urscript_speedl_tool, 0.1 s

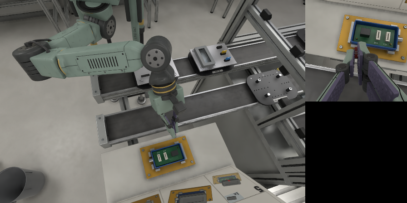R 82 484 133, 25 82 -51, -90 1 -43, 4. Base. Camera 568, 3 90 43, 100 -4 0

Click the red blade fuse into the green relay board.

speedl(in_tool([0.063, 0.108, 0.055, -0.25, -0.01, 0.34]), a=5)
rq_move(255)
set_base([0.000, 0.000, 0.00])
